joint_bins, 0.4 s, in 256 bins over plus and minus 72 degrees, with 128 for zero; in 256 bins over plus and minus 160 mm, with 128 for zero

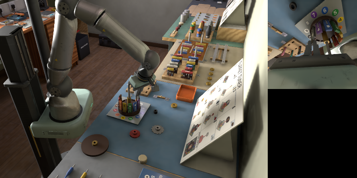R joints 3 11 -7 117 17 69 34, 402 -1 87, -23 29 -93, -79 -62 0, 5. Torso joints 371. Base. Camera 433 -862 703, -5 82 -57, 100 5 -1

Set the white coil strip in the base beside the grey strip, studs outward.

128 129 128 128 128 127 127 0 128 128 128 128
